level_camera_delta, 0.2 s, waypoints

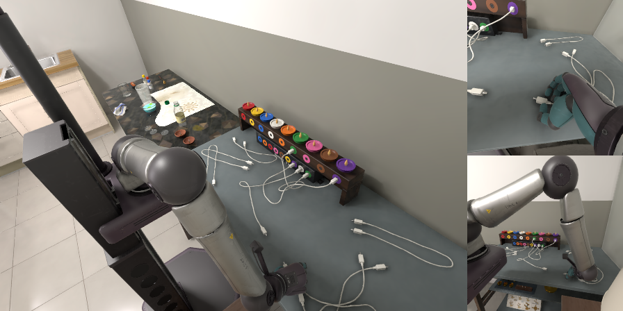R 63 792 350, -9 88 46, 98 0 18, 9, tips 17 30 107, 18 64 108, 6 44 74, -10 40 66, -21 39 60. Base. Camera 801, -9 65 75, 99 13 0

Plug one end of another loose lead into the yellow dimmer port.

R499510505500500500493t500505500i500495500m500500499l500500500
